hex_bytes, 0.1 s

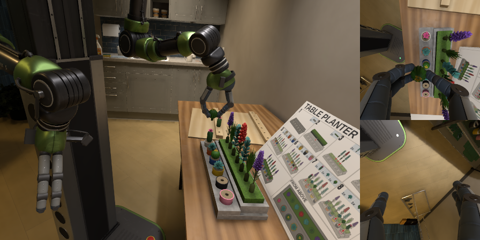R -282 334 345, -9 93 -35, 62 -22 -76, 126, tips 0 -75 146, 12 74 147, -12 74 147. L 132 242 635, -6 100 2, 99 6 -9, 19, tips 0 18 144, 12 -19 146, -12 -18 146. Base. Camera 453, 3 40 92, 100 -6 0

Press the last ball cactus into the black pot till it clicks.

8008008008008008000008008008008008008008008008006F786D8557F18038A7F74800800800800800800800800800800800800
